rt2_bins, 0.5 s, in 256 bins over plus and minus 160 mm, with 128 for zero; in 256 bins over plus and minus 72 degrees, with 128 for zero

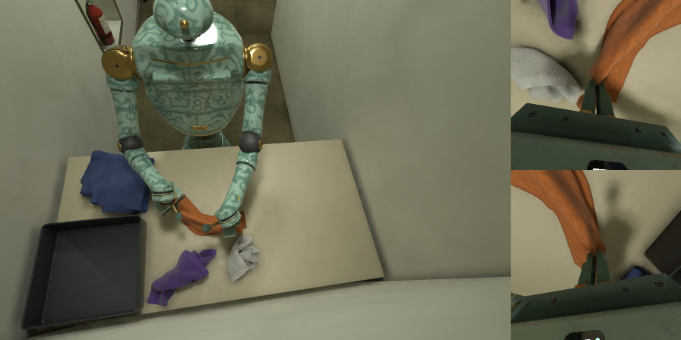R 467 -133 100, -1 0 -100, 64 -77 -1, 4. L 580 85 102, 0 -1 -100, -100 -4 0, 5. Base. Camera 807 67 1186, -40 14 -90, 13 99 10

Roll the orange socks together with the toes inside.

0 128 128 104 128 128 128 251 128 128 103 128 128 128 251 128 128 128
